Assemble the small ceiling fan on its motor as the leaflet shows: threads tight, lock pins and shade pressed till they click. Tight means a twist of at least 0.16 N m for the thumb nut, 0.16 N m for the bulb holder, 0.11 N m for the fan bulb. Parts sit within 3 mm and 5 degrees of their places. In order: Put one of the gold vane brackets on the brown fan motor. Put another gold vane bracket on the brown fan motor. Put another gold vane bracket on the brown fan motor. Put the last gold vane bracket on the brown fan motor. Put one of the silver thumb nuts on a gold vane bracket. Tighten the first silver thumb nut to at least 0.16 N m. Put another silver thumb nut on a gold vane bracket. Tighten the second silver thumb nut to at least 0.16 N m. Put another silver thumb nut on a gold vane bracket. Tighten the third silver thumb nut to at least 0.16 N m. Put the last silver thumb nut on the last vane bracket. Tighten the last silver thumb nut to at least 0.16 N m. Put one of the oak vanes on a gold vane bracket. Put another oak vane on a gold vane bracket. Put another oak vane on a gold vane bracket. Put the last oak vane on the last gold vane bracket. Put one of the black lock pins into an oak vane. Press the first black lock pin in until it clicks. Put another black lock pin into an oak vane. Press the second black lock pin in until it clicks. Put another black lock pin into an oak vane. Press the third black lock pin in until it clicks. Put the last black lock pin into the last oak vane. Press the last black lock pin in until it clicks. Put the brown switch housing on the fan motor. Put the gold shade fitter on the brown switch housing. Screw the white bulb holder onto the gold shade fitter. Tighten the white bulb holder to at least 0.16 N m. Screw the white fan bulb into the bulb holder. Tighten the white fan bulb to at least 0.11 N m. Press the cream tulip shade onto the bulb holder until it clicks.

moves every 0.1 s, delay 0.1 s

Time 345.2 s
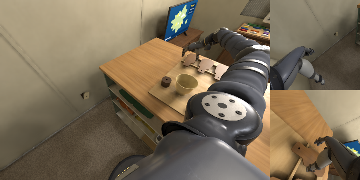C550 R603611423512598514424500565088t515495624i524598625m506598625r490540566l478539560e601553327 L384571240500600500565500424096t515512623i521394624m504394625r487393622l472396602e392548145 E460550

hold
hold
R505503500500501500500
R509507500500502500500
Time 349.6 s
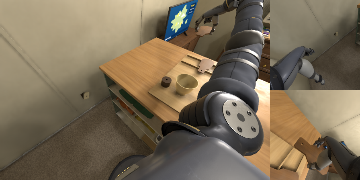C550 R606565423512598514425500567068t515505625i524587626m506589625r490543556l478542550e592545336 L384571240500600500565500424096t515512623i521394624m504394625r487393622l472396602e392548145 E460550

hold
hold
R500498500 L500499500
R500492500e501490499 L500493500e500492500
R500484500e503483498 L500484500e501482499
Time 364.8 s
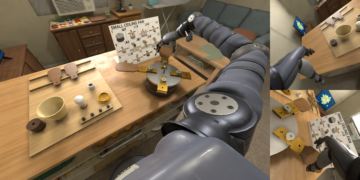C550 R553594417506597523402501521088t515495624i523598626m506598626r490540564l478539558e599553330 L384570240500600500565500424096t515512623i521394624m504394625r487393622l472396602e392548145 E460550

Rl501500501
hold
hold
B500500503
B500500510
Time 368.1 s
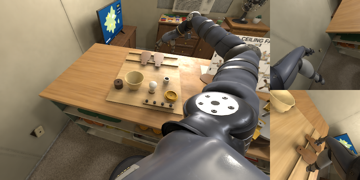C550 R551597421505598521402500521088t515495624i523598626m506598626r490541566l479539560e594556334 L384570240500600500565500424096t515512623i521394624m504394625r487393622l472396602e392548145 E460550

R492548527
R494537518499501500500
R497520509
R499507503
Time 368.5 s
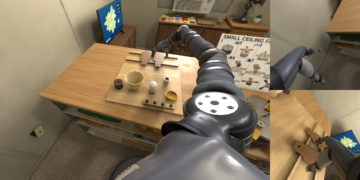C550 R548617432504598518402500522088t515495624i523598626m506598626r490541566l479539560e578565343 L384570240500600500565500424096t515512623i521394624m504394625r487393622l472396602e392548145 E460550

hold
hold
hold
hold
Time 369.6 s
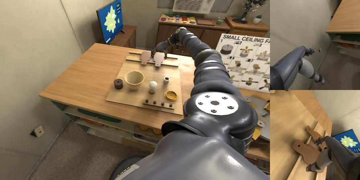C550 R548618433504598518403500522088t515495624i523598626m506598626r490541566l479539560e576566344 L384570240500600500565500424096t515512623i521394624m504394625r487393622l472396602e392548145 E460550

R499507500500499500500
R498513500
R499516500
R500514500
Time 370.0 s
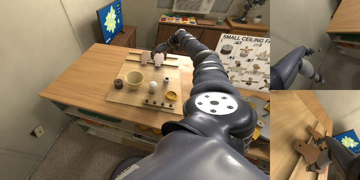C550 R547621433504598518402500522088t515495624i523598626m506598626r490541566l479539560e575567345 L384570240500600500565500424096t515512623i521394624m504394625r487393622l472396602e392548145 E460550

R500509500
hold
R500501500
Rt500504500i500497500m500496500
Rt500505500i500496500
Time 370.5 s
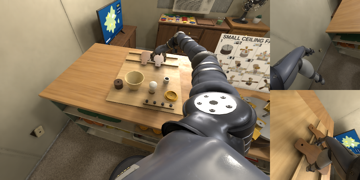C550 R547624433504598518402500522088t515495624i523598626m506598626r490541566l479539560e574568345 L384570240500600500565500424096t515512623i521394624m504394625r487393622l472396602e392548145 E460550

Rm500495500
Rt500504500i501496500m500495500
Rt500504500i501496500m500495500
Rt500504500i500496500m500495500
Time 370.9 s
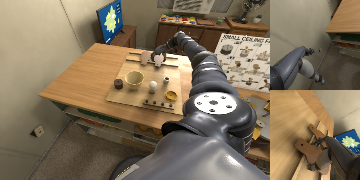C550 R547624433504598518402500522076t515501625i524592626m506592626r490541566l479539560e574569345 L384570240500600500565500424096t515512623i521394624m504394625r487393622l472396602e392548145 E460550

Rt500501500i500496500m500495500
Rt500499500i500496500m500500499
Ri500496500m500501500
Ri500496500
Rt500507501i500498500m500496500
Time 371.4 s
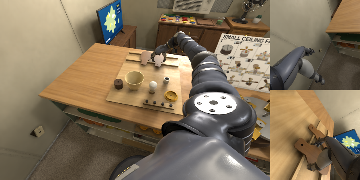C550 R547624433504598518402500522073t515501624i524587626m506590625r490541566l479539560e574568345 L384570240500600500565500424096t515512623i521394624m504394625r487393622l472396602e392548145 E460550

Rt501520500i499493500m500490499r500500498l500500498
Rt501531498i499488500m500485498r500500497
Rt501532497i499485499m500485498l501500497
Ri499484499m500484498r500500497
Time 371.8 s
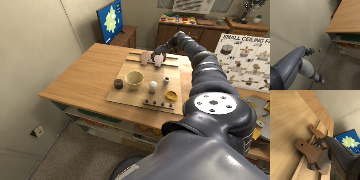C550 R547624433504598518402500522069t515504625i524587626m506589625r490541564l479539558e574568345 L384570240500600500565500424096t515512623i521394624m504394625r487393622l472396602e392548145 E460550

Rr500500497l501500498
Rl500500498
Rt502531497r500500497l500500498
hold
R500499500r500501497l500501498
R501488497500502500500
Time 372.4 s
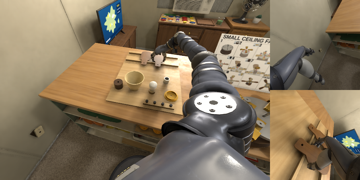C550 R547624433504598518402500522068t515504625i524586626m507588625r490540559l479539554e574568345 L384570240500600500565500424096t515512623i521394624m504394625r487393622l472396602e392548145 E460550

R503476493501505500500
R507471484501510500500r499501498l500501498
R509470476500515500500
R510469471500519500500
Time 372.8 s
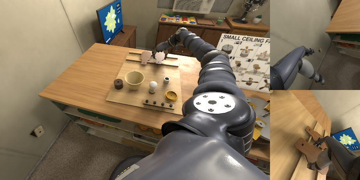C550 R549616430506598519404500529068t515504625i524586626m507588625r490541557l479541552e585564340 L384570240500600500565500424096t515512623i521394624m504394625r487393622l472396602e392548145 E460550

R511467465500523500500
R511466461500526500500
R512465459500527501500e532464459
R512467459500527501500e525470461 L500501499
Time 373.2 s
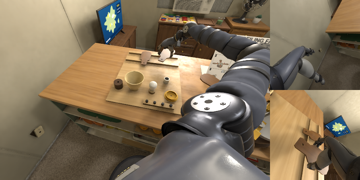C550 R554601415513598516419501559068t515504625i524586626m507588625r490542556l478541551e603549324 L384570240500600500565500424096t515512623i521394624m504394625r487393622l472396602e392548145 E460550

R513470460500528500500
R512478465500525500500
R508489474500518500500
R505498484499511500500
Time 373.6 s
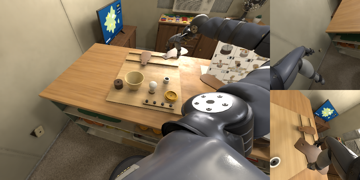C550 R560589399518598512449499586068t515504625i524586626m507588625r490542556l478541551e612536309 L384571240500600500565500424096t515512623i521394624m504394625r487393622l472396602e392548145 E460550

R502502493499505500500
L500501501
hold
hold
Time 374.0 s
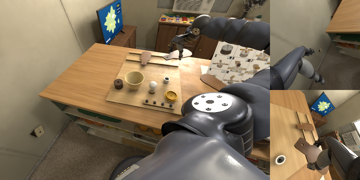C550 R562588394519598509458500591068t515504625i524586626m507588625r490542556l478541551e613534306 L384571240500600500565500424096t515512623i521394624m504394625r487393622l472396602e392548145 E460550

R500500500 B500500499
B500500493
B500500483
B500500473
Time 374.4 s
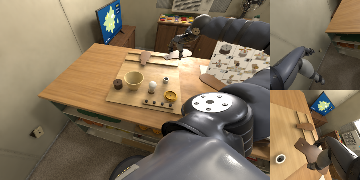C550 R562588394519598509457500590068t515504625i524586626m507588625r490542556l478541551e613534307 L384571240500600500565500424096t515512623i521394624m504394625r487393622l472396602e392548144 E460550

R502501500500501500500 L501501501 B500500464
B500500455
R501501499 B500500447
B500500441
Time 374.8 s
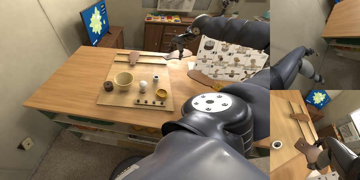C550 R562588394519598509458500591068t515504625i524586626m507588625r490542556l478541551e612534308 L384571241500600500565500424096t515512623i521394624m504394625r487393622l472396602e393548143 E460550

R501501500 B500500435
R501501500 L500501501 B500500430
B500500425
B500500422
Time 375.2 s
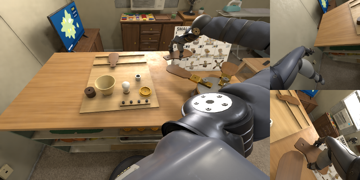C550 R562588394519598509458500591068t515504625i524586626m507588625r490542556l478541551e611534308 L384571241500600500565500424096t515512623i521394624m504394625r487393622l472396602e394548142 E460550

B500500419
B500500418
B500500418
B500500420
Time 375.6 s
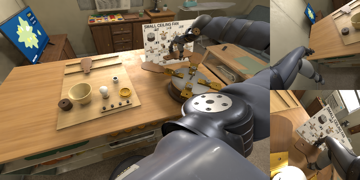C550 R562588394519598509458500591068t515504625i524586626m507588625r490542556l478541551e611534309 L384571241500600500565500424096t515512623i521394624m504394625r487393622l472396602e394548142 E460550

B500500423
B500500426
B500500430
B500500436
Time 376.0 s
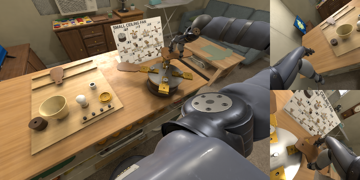C550 R562588394519598509458500591068t515504625i524586626m507588625r490542556l478541551e611534308 L384571241500600500565500424096t515512623i521394624m504394625r487393622l472396602e393548142 E460550

B500500442
L500501499 B500500449
B500500458
R499500500 B500500467
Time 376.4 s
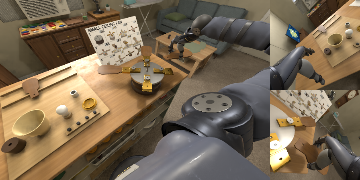C550 R562588394519598509458500591068t515504625i524586626m507588625r490542556l478541551e612534307 L384571241500600500565500424096t515512623i521394624m504394625r487393622l472396602e392548144 E460550

L499501499 B500500475
R499501500 B500500484
R498501500 L500501498
Rt503531497m499484498r500502500l500501500
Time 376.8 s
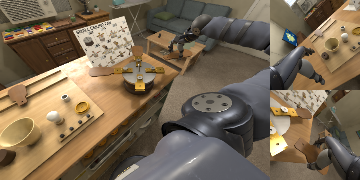C550 R562588394519598509458500591068t515504625i524586626m507588625r490542556l478541551e613534306 L384571241500600500565500424096t515512623i521394624m504394625r487393622l472396602e391548145 E460550

hold
hold
hold
R505501490500507500500
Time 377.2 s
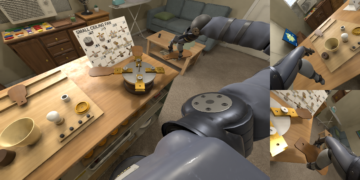C550 R562588394519598509458500591068t517504625i524586626m506588626r490543556l478542551e613534306 L384571240500600500565500424096t515512623i521394624m504394625r487393622l472396602e392548145 E460550

R511503479500514500500
R517512468500521499500t500531496
R520521463500525499500
R516523471500520499500
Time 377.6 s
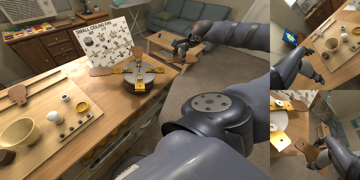C550 R567591384521598504481500598068t517504625i524587626m506588626r490543556l478542551e615530300 L384571240500600500565500424096t515512623i521394624m504394625r487393622l472396602e392548145 E460550

R509520483500512500500
R504515491500506500500
R502509495500503500500
R501504498
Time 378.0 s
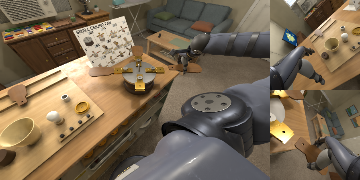C550 R571599376522598501498499600068t516504624i524587626m506588626r490543556l478542551e615527296 L384570240500600500565500424096t515512623i521394624m504394625r487393622l472396602e392548145 E460550

hold
R500501500499500499500
hold
R500501500500500500500t499531497
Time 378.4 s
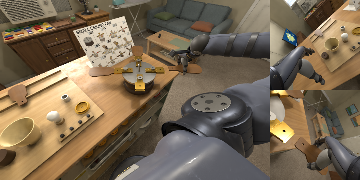C550 R571599376522597500498500600068t516504624i524587626m506588626r490543556l478542551e615527296 L384571240500600500565500424096t515512623i521394624m504394625r487393622l472396602e392548145 E460550

hold
hold
hold
hold
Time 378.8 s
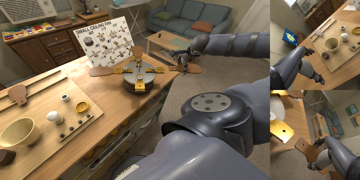C550 R571599376522598501498500600068t515504624i524586626m506588626r490543556l478542551e615527296 L384571240500600500565500424096t515512623i521394624m504394625r487393622l472396602e392548145 E460550

hold
hold
R501501500
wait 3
R491504500
R482508500500500499500t502531497
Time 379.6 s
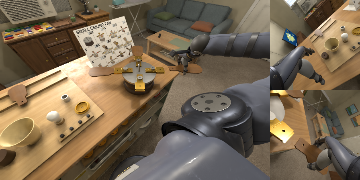C550 R571599376522598501498500600068t514504624i524586626m506588626r490543556l478542551e615527296 L384571240500600500565500424096t515512623i521394624m504394625r487393622l472396602e392548145 E460550

R483510501
R489509501
R495505500
hold
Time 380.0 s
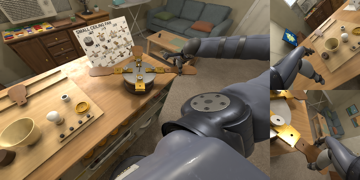C550 R565603376523597500498500600068t515504624i524586626m506588626r490543556l478542551e614530302 L384571240500600500565500424096t515512623i521394624m504394625r487393622l472396602e392548145 E460550

hold
hold
hold
R495501500
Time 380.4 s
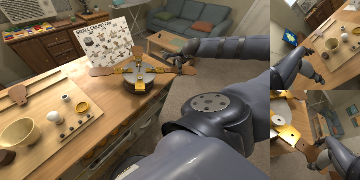C550 R565603376523597500498500600068t515504624i524586626m506588626r490543556l478542551e614531302 L384571240500600500565500424096t515512623i521394624m504394625r487393622l472396602e392548145 E460550

R490500499
R486500499
R484501499t503531497
R483501499
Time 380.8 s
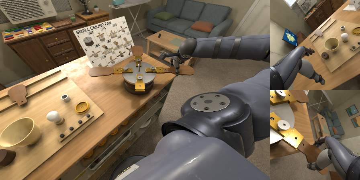C550 R560602376523597501498500600068t515504625i524586626m506588626r490543556l478542551e613532305 L384571240500600500565500424096t515512623i521394624m504394625r487393622l472396602e392548145 E460550

R484501499
R486500500
R489500500
R493501500
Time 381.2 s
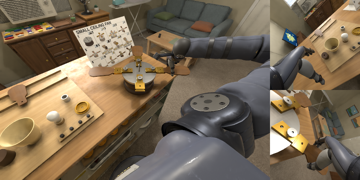C550 R554602376523597500498500600068t516504625i524586626m506588626r490543556l478542551e612536310 L384571240500600500565500424096t515512623i521394624m504394625r487393622l472396602e392548145 E460550

hold
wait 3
Rt501516500i500492500m500492499
Rt501500500i501500500m500499500
Rt500499500i500502500m500502500
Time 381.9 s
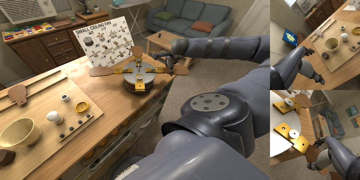C550 R553602376523597500498500600069t515503625i524586626m506588626r490543556l478542551e611537311 L384570240500600500565500424096t515512623i521394624m504394625r487393622l472396602e392548145 E460550

Rt500498500i500503500m500503500
Rt500497500i499504500m500504500
Rt500493500i500509500m500508500r500499502l500499501
Rt500494500r500498506l501498505
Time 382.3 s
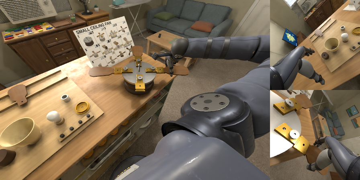C550 R553602376523597500498500600077t515500624i524591626m506592626r490543556l478542551e611537312 L384571240500600500565500424096t515512623i521394624m504394625r487393622l472396602e392548145 E460550

Rt500497500r500499504l500499503
R501501499i500502500r500497504l501498505
Rr500499504l501499504
R500495500r500499505 L500501500
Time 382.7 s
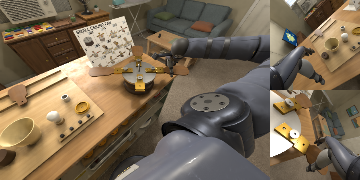C550 R553602376523597500498500600088t515495624i524598626m506598626r490540562l478540556e611537311 L384571240500600500565500424096t515512623i521394624m504394625r487393622l472396602e392548145 E460550

R500485500r500500502
R501473500r500500502l500500501
R500463500e503502495
R500462500
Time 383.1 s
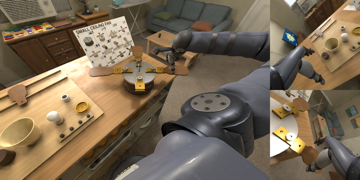C550 R553593376523597500498500600088t515495624i524598626m506598626r490540566l479539559e612536310 L384571240500600500565500424096t515512623i521394624m504394625r487393622l472396602e392548145 E460550

R499470500
R500481500 L500501500
hold
R500499500
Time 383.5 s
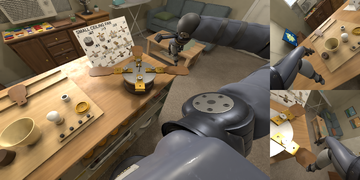C550 R553582376523597501498500600088t515495624i524598626m506598626r490540566l479539559e612537309 L384571240500600500565500424096t515512623i521394624m504394625r487393622l472396602e392548145 E460550

hold
hold
B500500501
B500500506
B500500513
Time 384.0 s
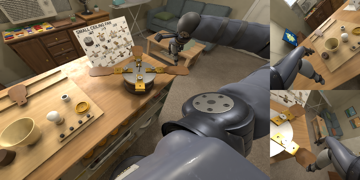C550 R553582376523597500498500600088t515495624i524598626m506598626r490540566l479539559e612537309 L384570240500600500565500424096t515512623i521394624m504394625r487393622l472396602e392548145 E460550

R500501500 B500500521
R499501500 B500500528
L499501499 B500500534
B500500540
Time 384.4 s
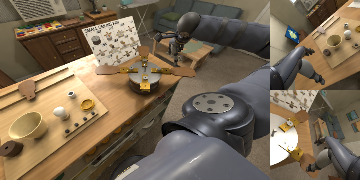C550 R553582376523597500498500600088t515495624i524598626m506598626r490540566l479539559e613537308 L384570240500600500565500424096t515512623i521394624m504394625r487393622l472396602e391548146 E460550

L500501499 B500500546
R499501500 B500500552
B500500558
B500500563
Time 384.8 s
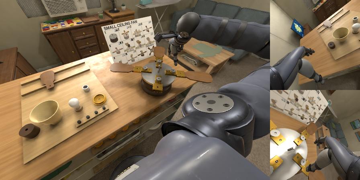C550 R552582376523597500498500600088t515495624i524598626m506598626r490540566l479539559e614537307 L384570240500600500565500424096t515512623i521394624m504394625r487393622l472396602e390548147 E460550

B500500567
L500501499 B500500571
B500500575
R499501500 B500500578
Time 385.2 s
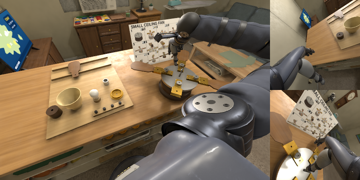C550 R552582376523597500498500600088t515495624i524598626m506598626r490540566l479539559e614537307 L384570240500600500565500424096t515512623i521394624m504394625r487393622l472396602e390548148 E460550

B500500580
B500500582
B500500584
L500501499 B500500585
